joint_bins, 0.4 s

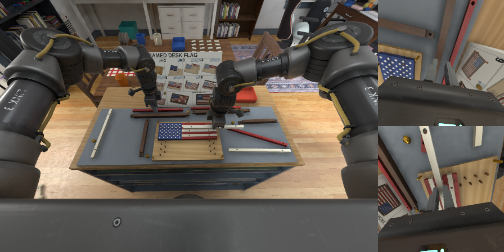R joints 96 16 -114 106 -67 -5 88, 491 -122 90, 9 0 -100, -100 -2 -9, 12. L joints 95 14 -120 71 -64 14 60, 613 182 77, 0 0 -100, 100 2 0, 19. Torso joints 794. Base. Head 0 56. Camera 121 0 638, 56 0 -83, 0 -100 0

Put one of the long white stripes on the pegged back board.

125 87 136 129 121 121 172 0 129 130 124 115 128 136 115 44 126 128 128 128 128 128
